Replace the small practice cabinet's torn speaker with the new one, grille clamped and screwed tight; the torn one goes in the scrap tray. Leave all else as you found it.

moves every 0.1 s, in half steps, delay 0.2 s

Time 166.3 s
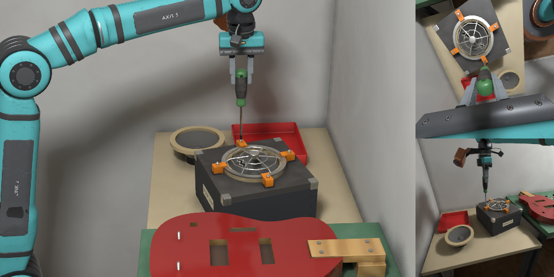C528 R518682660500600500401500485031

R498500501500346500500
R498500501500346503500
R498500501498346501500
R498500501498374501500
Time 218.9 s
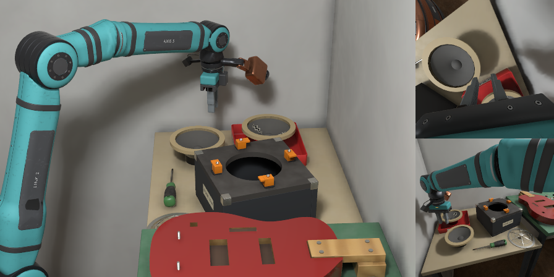C528 R496734727501600500524500597028

R492496496
hold
hold
hold
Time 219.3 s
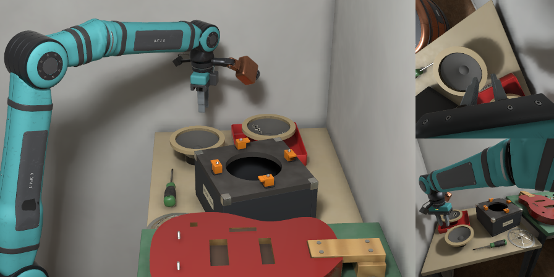C528 R491733725500600500524500597028

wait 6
R500496497
hold
hold
hold
R498508497
R498520497
R498540497
R500556497
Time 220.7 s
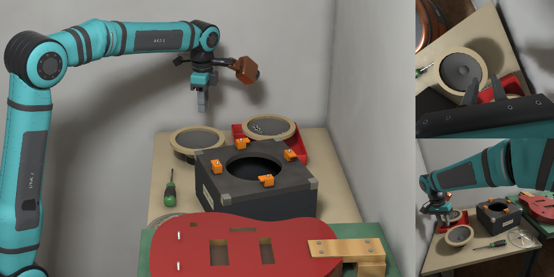C528 R491733725500600500524500597028

R500566497
R500566497
R498556497
R499542498
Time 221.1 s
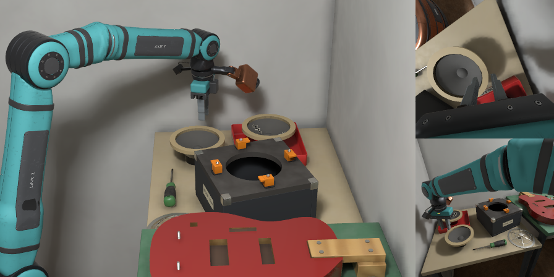C528 R491741725500600500524500597028

R499530498
R499518498
R499510498
hold
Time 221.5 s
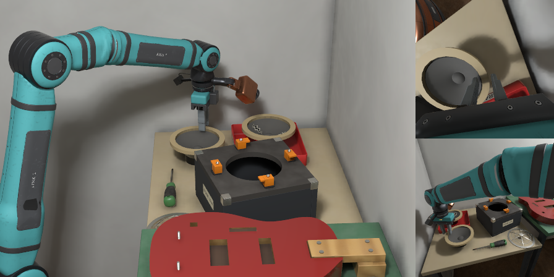C528 R491749725500600500524500597028

hold
hold
hold
R499498498500500500472
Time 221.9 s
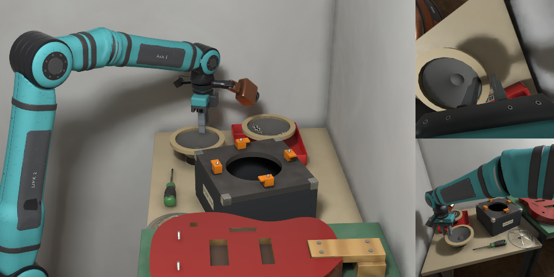C528 R491750725500600500524500597028

hold
hold
hold
R499496498502500499500
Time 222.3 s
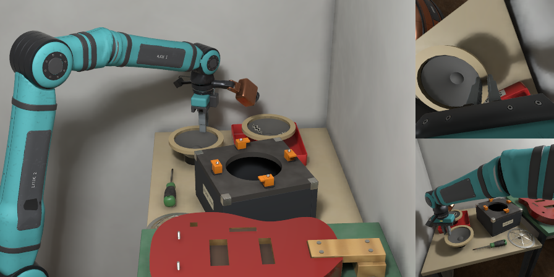C528 R491750725500600500524500597013

R499494496504500499500
R499488491510500497500
R498480487517500496500
R496474483524500493500
R494468477530500493500
R492464471536500492500
